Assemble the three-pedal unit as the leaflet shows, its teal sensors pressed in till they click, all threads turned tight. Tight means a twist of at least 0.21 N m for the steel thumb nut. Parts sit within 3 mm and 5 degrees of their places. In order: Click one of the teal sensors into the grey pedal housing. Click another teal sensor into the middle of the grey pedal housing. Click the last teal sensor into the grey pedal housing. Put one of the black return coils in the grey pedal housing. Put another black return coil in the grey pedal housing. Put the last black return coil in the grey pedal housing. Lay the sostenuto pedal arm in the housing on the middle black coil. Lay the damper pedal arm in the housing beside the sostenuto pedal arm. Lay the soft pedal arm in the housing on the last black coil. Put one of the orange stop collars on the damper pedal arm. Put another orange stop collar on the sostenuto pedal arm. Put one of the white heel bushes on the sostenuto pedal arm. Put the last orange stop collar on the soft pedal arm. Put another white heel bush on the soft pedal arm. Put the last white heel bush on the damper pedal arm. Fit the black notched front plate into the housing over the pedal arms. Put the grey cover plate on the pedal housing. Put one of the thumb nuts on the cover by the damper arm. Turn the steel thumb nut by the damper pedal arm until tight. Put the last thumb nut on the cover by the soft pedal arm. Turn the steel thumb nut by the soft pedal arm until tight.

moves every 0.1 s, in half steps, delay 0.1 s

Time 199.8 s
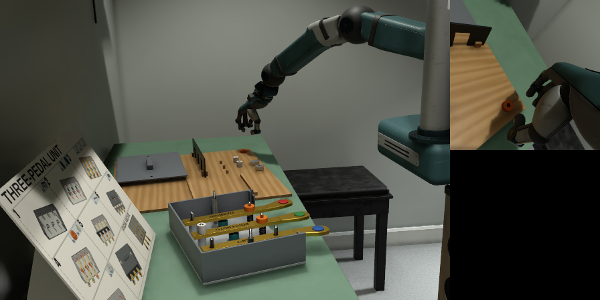C516 R517606664500600499442501581022t517522607i517573607m507544574e585521578

R503510510502500500500
hold
hold
R490516501
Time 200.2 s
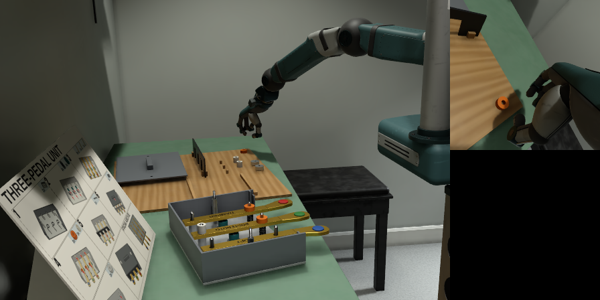C516 R518609667500600500442500581022t517522607i517573607m507544574e585523579

R480534499500498500500
R474548500500496500500
R476550500
R486548499
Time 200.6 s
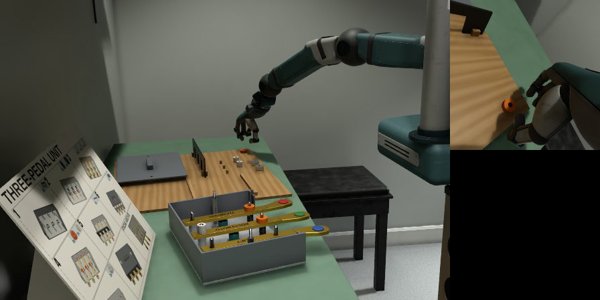C516 R514616667500600500440501580022t517522607i517573607m507544574e583535579

R494540500
R498524500
hold
hold
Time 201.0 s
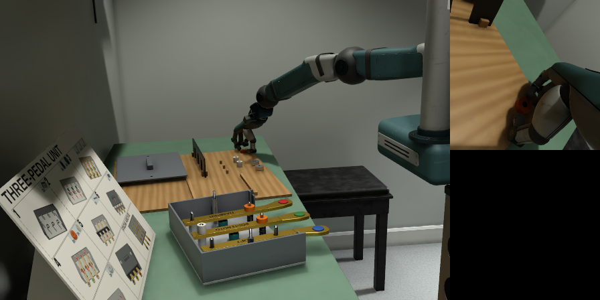C516 R513622667500600500440500580022t517522607i517573607m507544574e583541579

Rt501505500i501495501
hold
hold
Ri500495500
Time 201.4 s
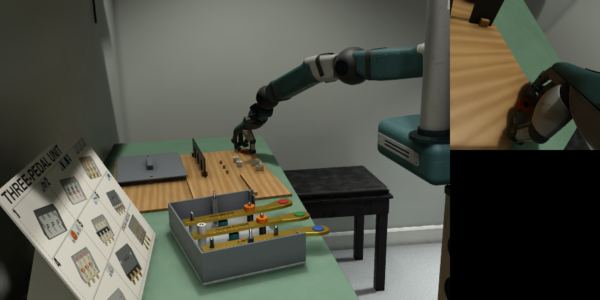C516 R512622667500600500440500580017t517525607i517569608m507544574e583541579

Ri500495500
Rt500502500i501495500
Rt500503500i501495500
Rt500504500i501495500
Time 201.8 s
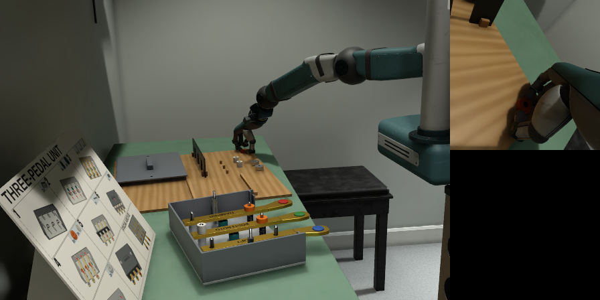C516 R513622667500600500440500580012t518527607i518564608m507544574e583541579

Rt500500499i500499499
Rt500502498i500498498m500500498
Rt500503498i500497498m500500497
Rm500500497
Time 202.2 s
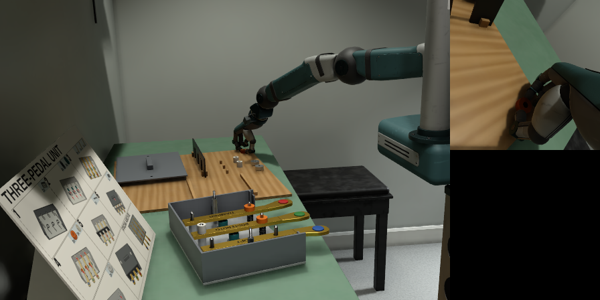C516 R513623666500600500440500580010t517528606i518562607m507544573e583541579

Rt500504499i501495499m500500497
Ri501495498m500500497
Rm500500497
R500496500t500503498m500500497
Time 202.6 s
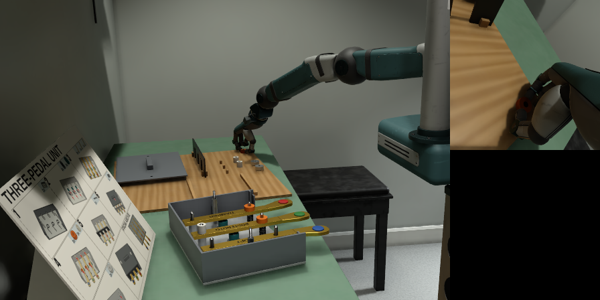C516 R513622667500600500440500580009t518529607i518562608m507544570e583541579

R500474498
R499452492m500500497
R501452460500496500500
R503470424500492500500m500500497
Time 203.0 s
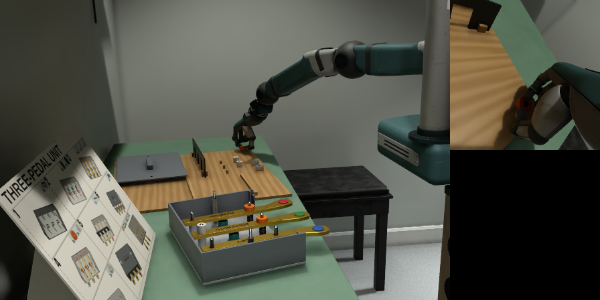C516 R512618666500600500440500580009t518530607i518563608m507544566e583535579

R505482397500490500500
R505488387500490500500
R506490381498488500500m500501499
R504492379498488498500
